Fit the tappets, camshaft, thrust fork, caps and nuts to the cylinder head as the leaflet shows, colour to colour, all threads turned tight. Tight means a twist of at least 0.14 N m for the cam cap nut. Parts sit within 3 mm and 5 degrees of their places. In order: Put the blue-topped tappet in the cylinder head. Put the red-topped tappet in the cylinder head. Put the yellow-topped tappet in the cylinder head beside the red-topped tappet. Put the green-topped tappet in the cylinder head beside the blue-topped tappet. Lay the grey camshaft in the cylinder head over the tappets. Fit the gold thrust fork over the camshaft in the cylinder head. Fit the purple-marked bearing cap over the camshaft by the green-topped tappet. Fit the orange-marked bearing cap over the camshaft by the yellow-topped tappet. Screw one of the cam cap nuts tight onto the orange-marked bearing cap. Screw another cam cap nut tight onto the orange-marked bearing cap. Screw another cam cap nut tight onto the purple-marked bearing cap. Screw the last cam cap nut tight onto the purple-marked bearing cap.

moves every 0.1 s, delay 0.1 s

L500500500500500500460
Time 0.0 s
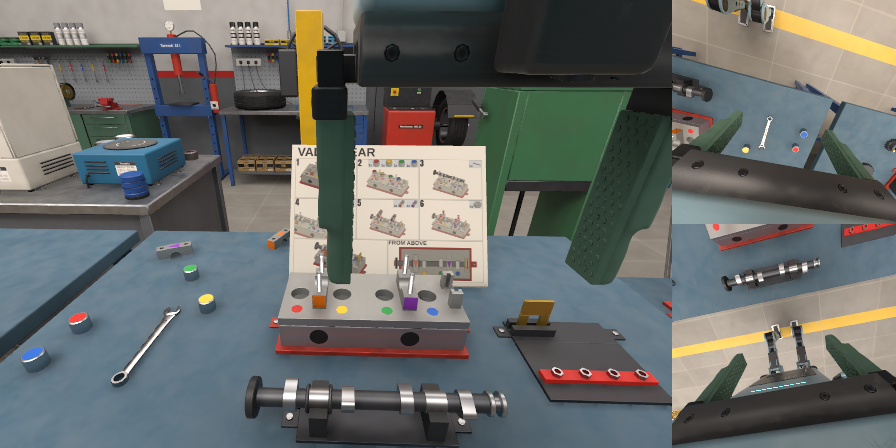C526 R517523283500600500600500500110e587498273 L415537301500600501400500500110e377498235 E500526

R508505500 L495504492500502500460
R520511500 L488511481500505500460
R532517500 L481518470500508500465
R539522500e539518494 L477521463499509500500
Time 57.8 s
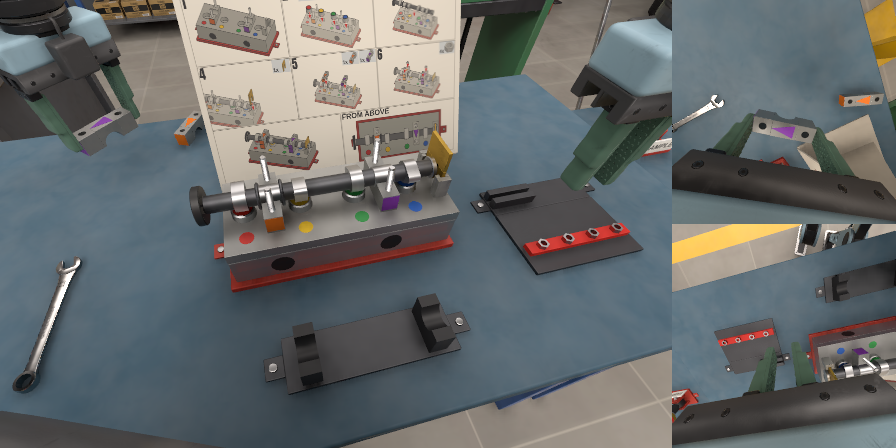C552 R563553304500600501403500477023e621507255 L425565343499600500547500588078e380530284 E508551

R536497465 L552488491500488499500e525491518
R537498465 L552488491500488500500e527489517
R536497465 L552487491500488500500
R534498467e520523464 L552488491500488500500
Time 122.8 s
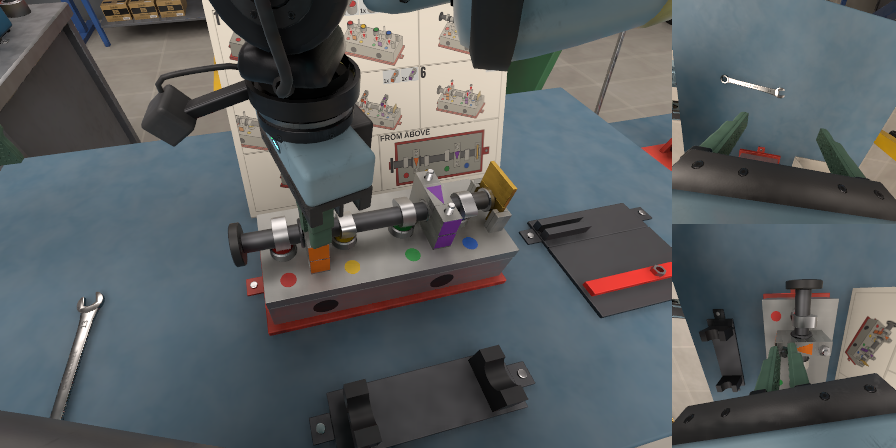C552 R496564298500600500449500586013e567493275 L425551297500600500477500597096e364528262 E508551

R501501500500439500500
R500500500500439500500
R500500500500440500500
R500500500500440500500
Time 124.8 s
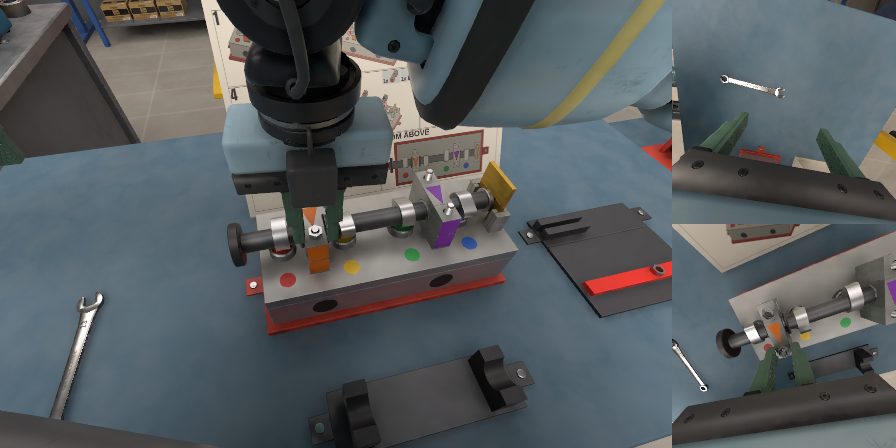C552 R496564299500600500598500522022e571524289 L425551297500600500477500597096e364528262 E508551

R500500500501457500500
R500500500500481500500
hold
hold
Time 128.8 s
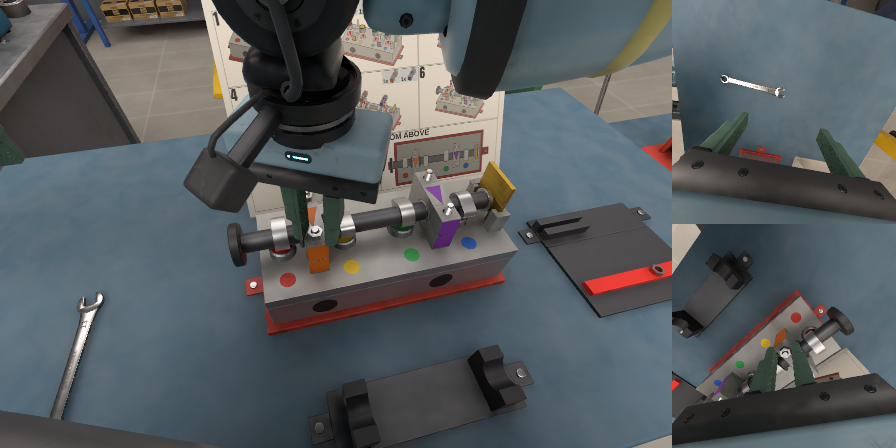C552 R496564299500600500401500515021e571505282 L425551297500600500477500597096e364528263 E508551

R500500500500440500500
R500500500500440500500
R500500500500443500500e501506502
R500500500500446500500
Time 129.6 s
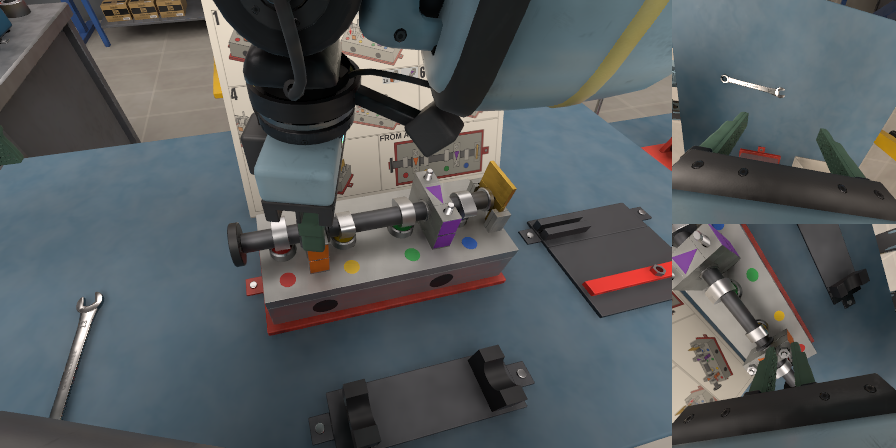C552 R496564299500600500489500401021e572515286 L425551297500600500477500597096e364528263 E508551

R499500500500440500500
R500500500500440500500
R500500500500440500500e500508502
R500500500500440500500
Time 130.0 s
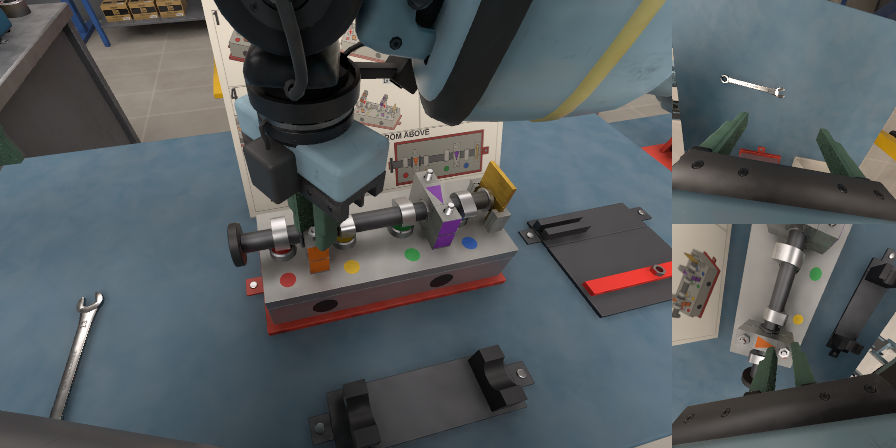C552 R496564299500600500578500437021e571521288 L425551297500600500477500597096e364528263 E508551

R500500500500440500500
R500500500500440500500
R500500500500457500500
R500500500500482500500
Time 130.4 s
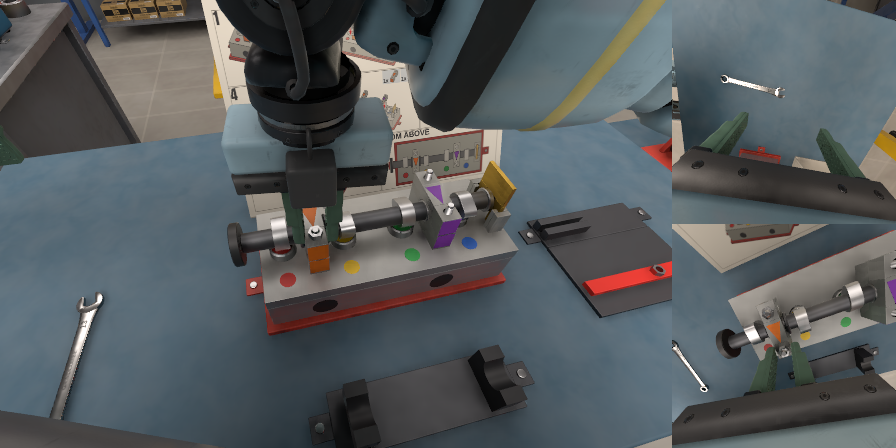C552 R496564299500600500599500510021e571525289 L425551297500600500477500597096e364528263 E508551

R500500500500496500500
hold
R500500500500501500479
R500500500500513500500
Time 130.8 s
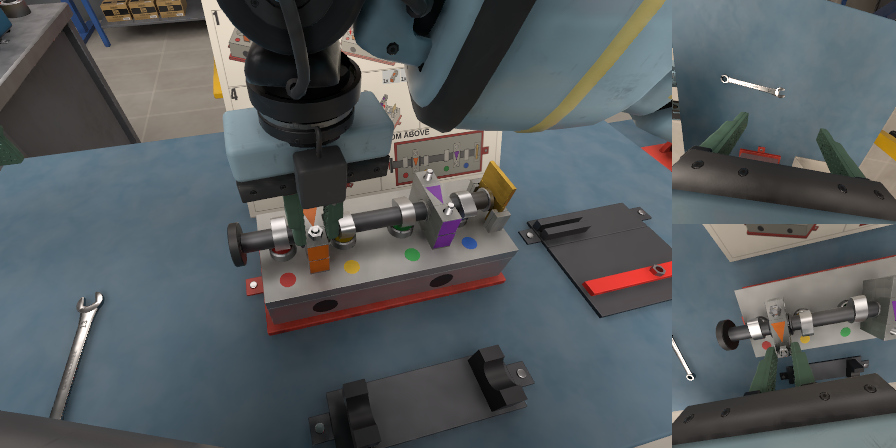C552 R496564299500600500596500526021e571526289 L425551297500600500477500597096e364528263 E508551

R500500500500530500500e502491498
R500501500500545500500e503479495
R500501500500554500500e503477494
R500501500500559500500
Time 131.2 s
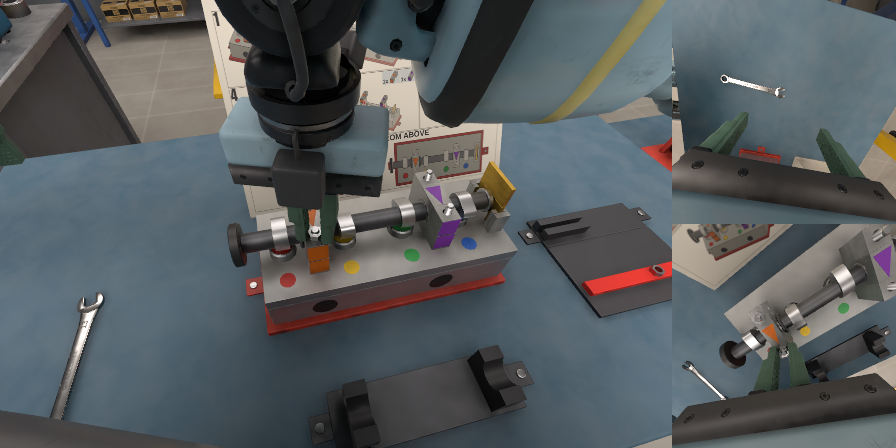C552 R496564299500600500599500487014e571522288 L425551297500600500477500597096e364528263 E508551

R500501500500560500500
R501501500500560500500e501485495
R501501500500560500500
R501501500500558500500
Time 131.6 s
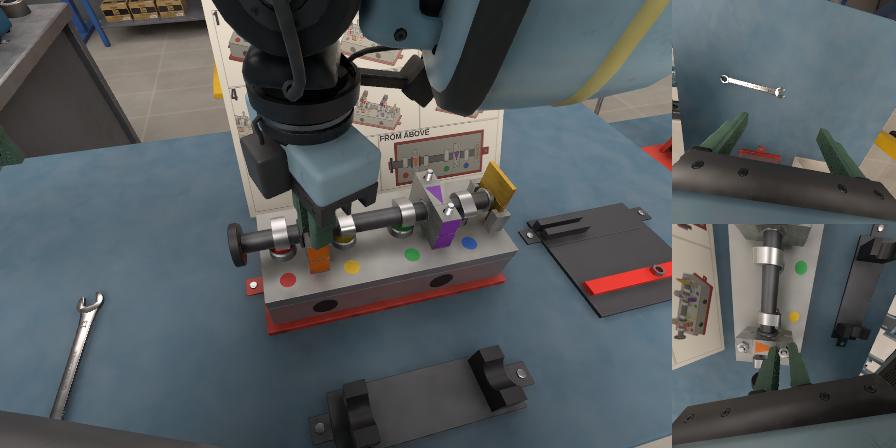C552 R496564299500600500544500410014e572515286 L425551297500600500477500597096e364528263 E508551

R501501500500555500500e500495498
R501501500500554500500
R501501500500557500500
R501501500500559500500
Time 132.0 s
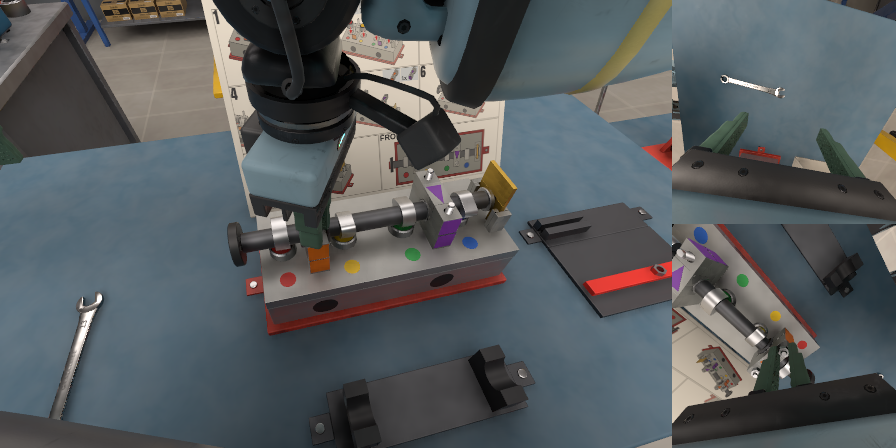C552 R496564299500600500463500407014e572511285 L425551297500600500477500597096e364528263 E508551

R501501500499560500500e498483493
R501501500499560500500
R501501500500560500500
R501501500500560499500
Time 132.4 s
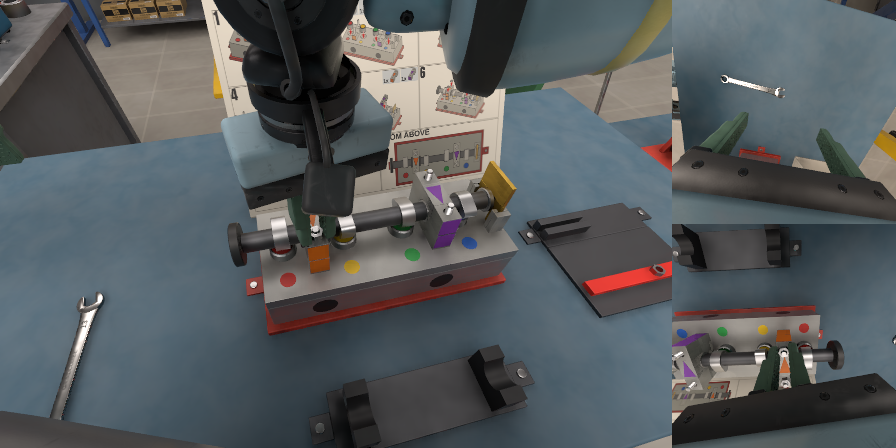C552 R496564299499600500404500470014e571504282 L425551297500600500477500597096e364528263 E508551

R501502500500560499500
R501502500500560499500
R501502500500560500500e493480488
R502502500500560500500
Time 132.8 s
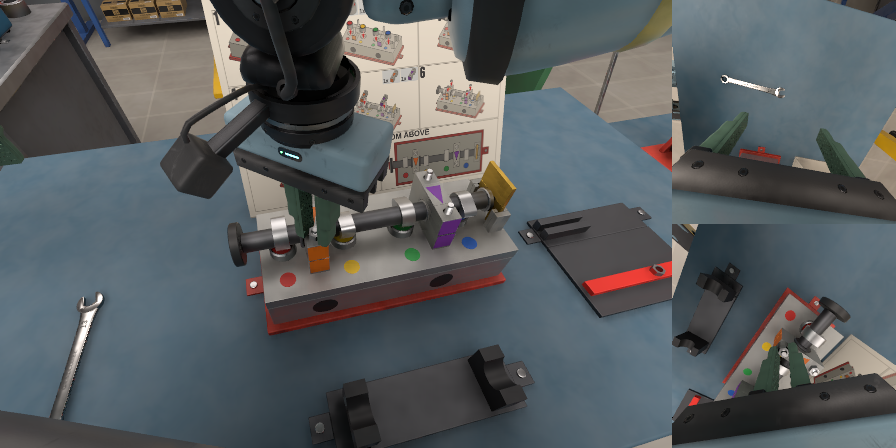C552 R496564299500600500417500556014e569498279 L425551297500600500477500597096e364528263 E508551

R502502500500560499500
R502502500500549499500
R502502500500526499500
hold
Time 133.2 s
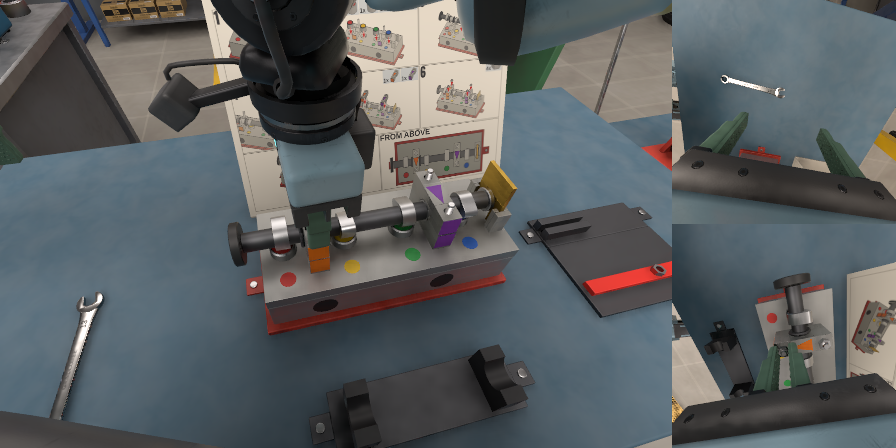C552 R496564299499600500479500598014e566490273 L425551297500600500477500597096e364528263 E508551

hold
R502502500500499499510
R502502500500499499507
hold
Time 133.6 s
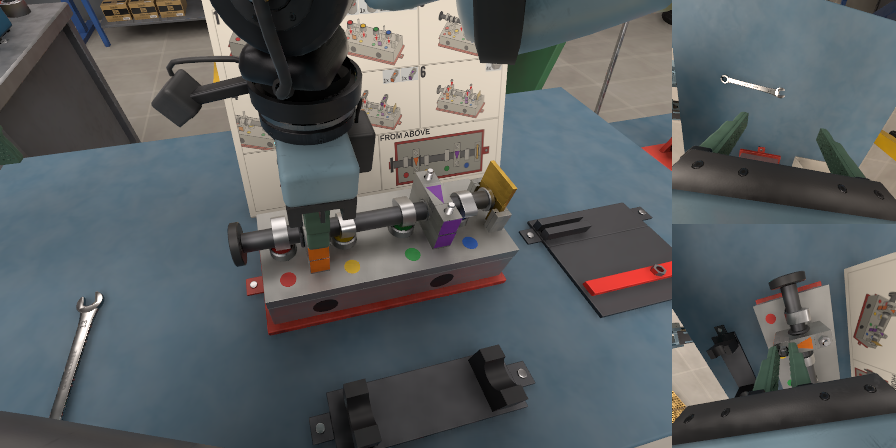C552 R496564299500600500481500598015e566489273 L425551297500600500477500597096e364528263 E508551

R499500500500500500500
R499500500500497500500
R499500500499478500500e508517512
R499500500500456500500e514533522
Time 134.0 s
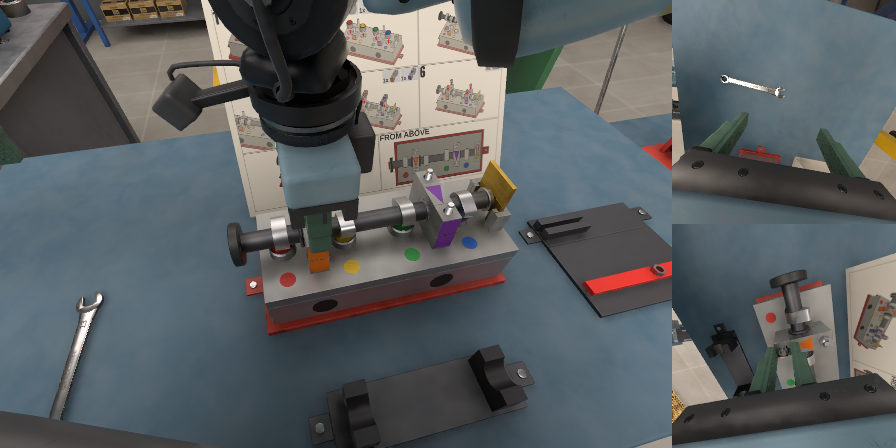C552 R496564299500600500480500598021e566489273 L425551297500600500477500597096e364528263 E508551

R500500501500446500500
R500499500500444500500
R500500499500443500500
R500500499500442500500
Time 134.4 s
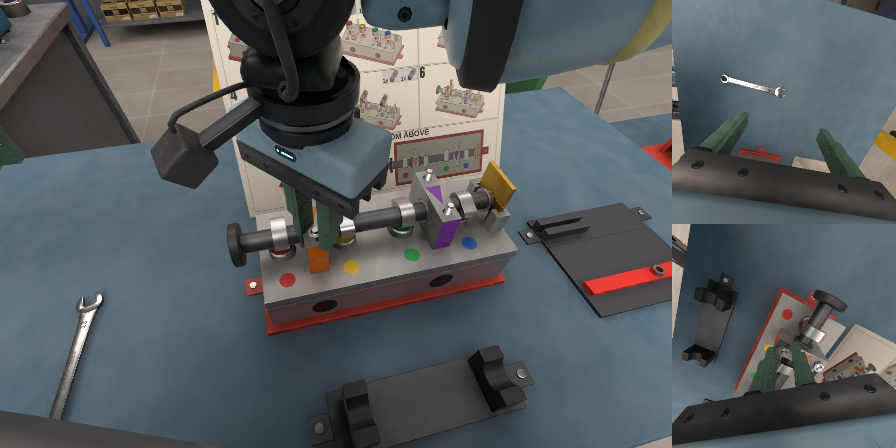C552 R496564299500600500414500551021e570501280 L425551297500600500477500597096e364528263 E508551

R500500500500443500500
R500500501500443500500
R500500500500443500500
R499500500500443500500
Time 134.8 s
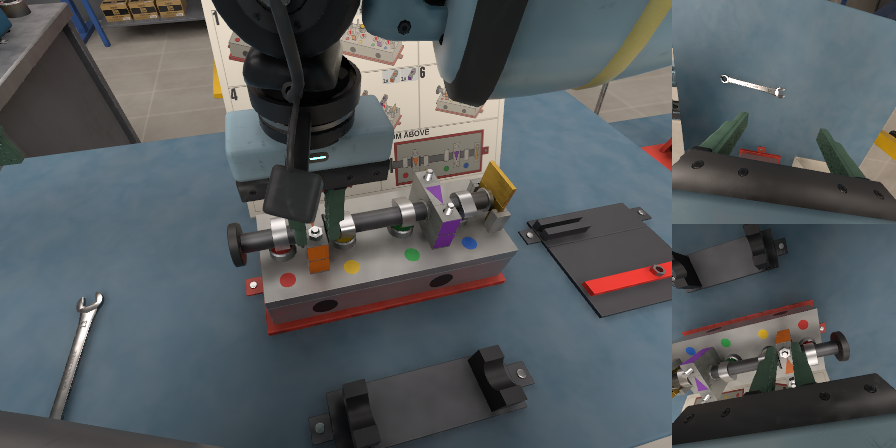C552 R496565299500600500402500479021e571509284 L425551297500600500477500597096e364528262 E508551

R499500500500445500500e500508503
R500500500500447500500e500503501
R500500499500446500500
R500500500500444500500
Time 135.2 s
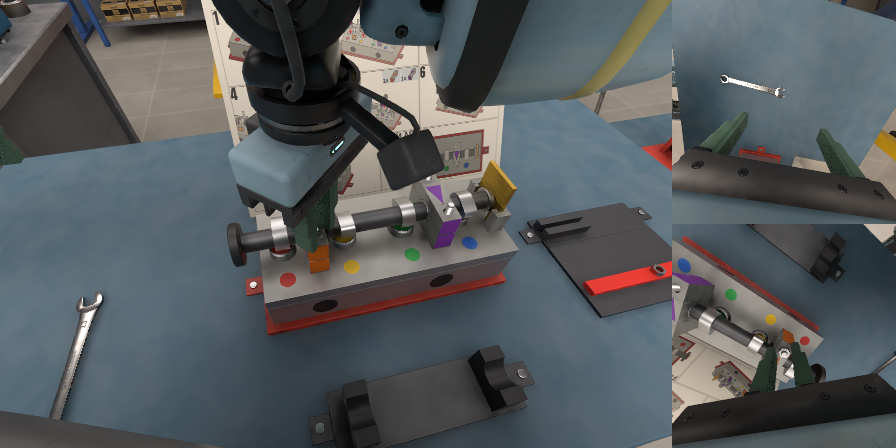C552 R496564299500600500458500409021e572513285 L425551297500600500477500597096e364528263 E508551

R500500500500443500500
R500500500500443500500e501510503
R500500500500443500500
R500500500500443500500
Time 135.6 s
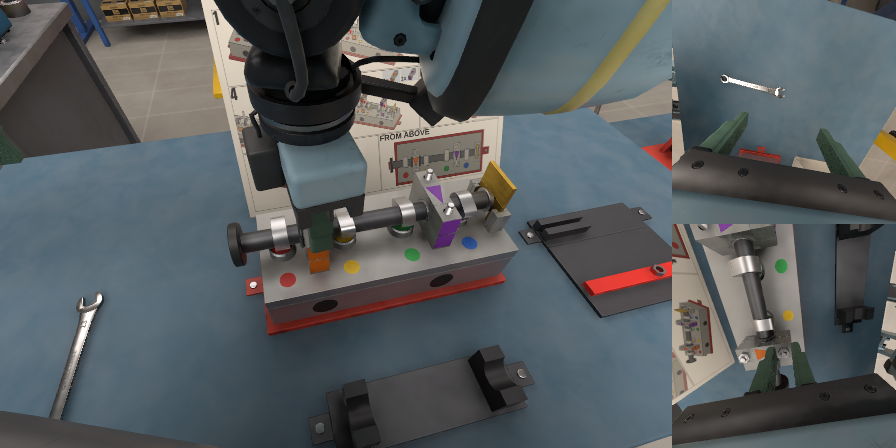C552 R496564299500600500540500408021e572518287 L425551297500600500477500597096e364528263 E508551

R499500500500443500500
R499500500500443500500
R500500500500442500500e499508502
R500500500501443500500
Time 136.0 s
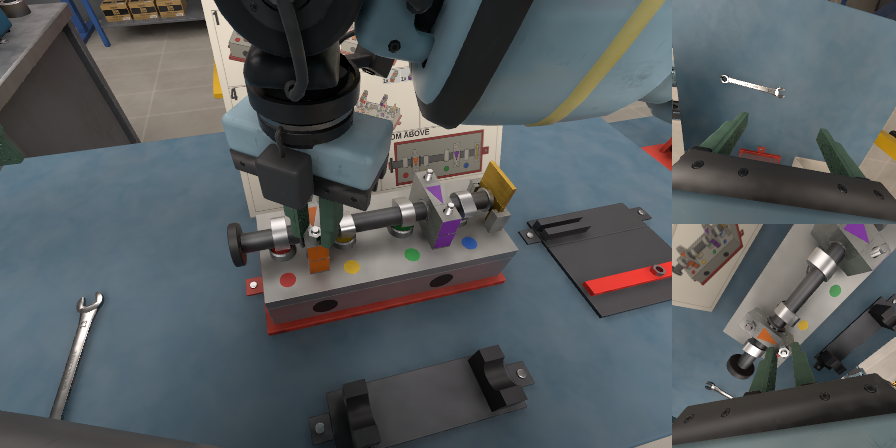C552 R496565299500600500595500469021e571523288 L425551297500600500477500597096e364528263 E508551

R500500500501460500500
R500500500500483500500
hold
hold
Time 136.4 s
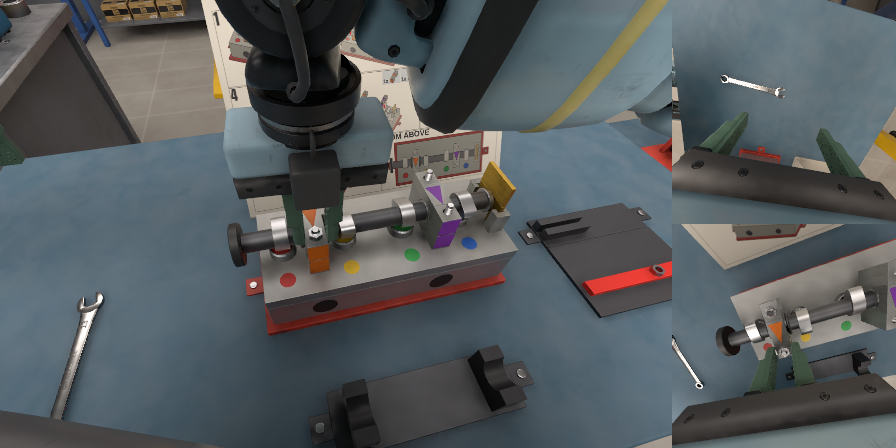C552 R496565299500600500599500516021e571525289 L425551297500600500477500597096e364528263 E508551

R500500500500500500479
hold
hold
hold
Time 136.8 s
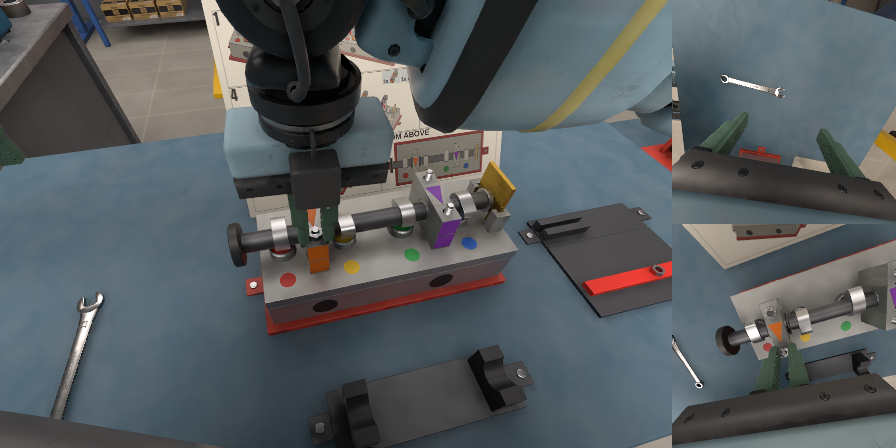C552 R496565299500600500599500516013e571525289 L425551297500600500477500597096e364528263 E508551

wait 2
R500501500500524500500
R500501500500547500500
R500501500500556500500e502488497
R500501500500557500500
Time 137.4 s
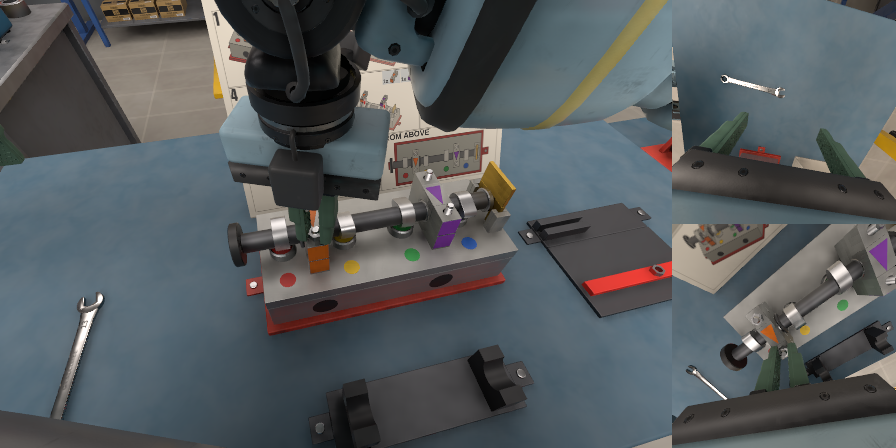C552 R496565299500600500598500482013e571524289 L425551297500600500477500597096e364528263 E508551

R500501500499557500500
R500501500499557500500
R501501500500557500500
R501501500500558500500
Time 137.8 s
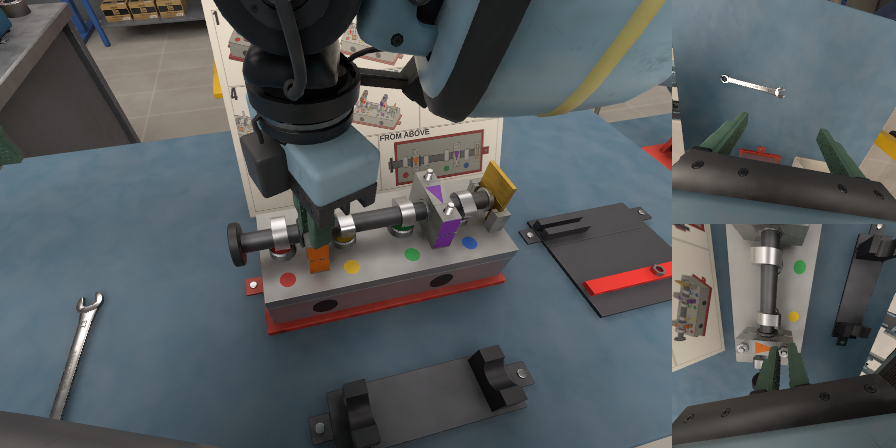C552 R496564299500600500543500410013e571519288 L425551297500600500477500597096e364528263 E508551

R501501500500558500500e501487496
R501501500500557500500
R501501500500557500500
R501501500500557500500e499486495
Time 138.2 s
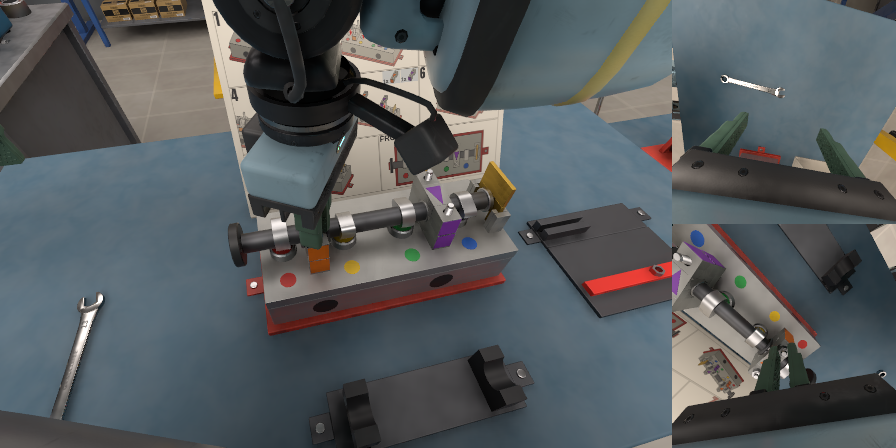C552 R496565299500600500460500408013e572514286 L425551297500600500477500597096e364528263 E508551

R501502500500557500500
R501502499499557500500
R501502499499557500500
R501502499499557500500e497484493
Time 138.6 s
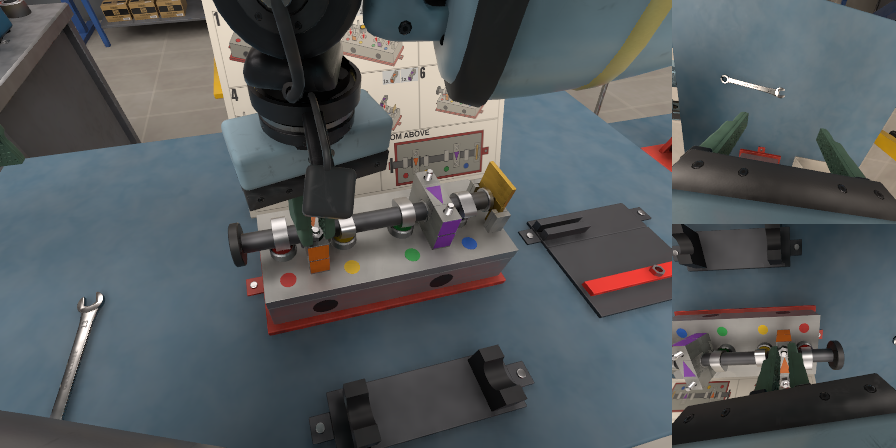C552 R496565299500600500408500460013e572509284 L425551297500600500477500597096e364528263 E508551

R501502499500557499500
R501502499500557499500
R501502500499557499500
R501502500499558500500
